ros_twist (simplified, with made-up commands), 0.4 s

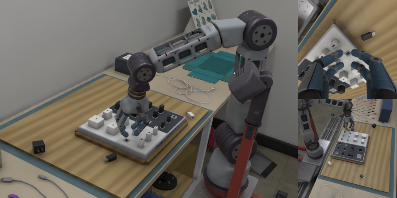R 637 231 103, 12 -10 -99, 65 76 0, 19, tips 18 -17 147, 18 18 147, -18 17 147, -18 -17 146. Base. Camera 108 1214 789, 39 -81 -45, -87 -48 11

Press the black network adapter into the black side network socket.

twist: {linear: {x: 0.033, y: 0.091, z: -0.017}, angular: {x: -0.06, y: -0.16, z: 2.06}}
gripper: {position: 0.031}
thumb: {thumb_x: 0.000, thumb_y: -0.010, thumb_z: 0.000}
index: {index_x: 0.000, index_y: 0.011, index_z: 0.000}
middle: {middle_x: 0.000, middle_y: 0.009, middle_z: 0.000}
ring: {ring_x: 0.000, ring_y: -0.010, ring_z: 0.000}
cmd_vel: {linear: {x: 0.000, y: 0.000}, angular: {z: 0.000}}
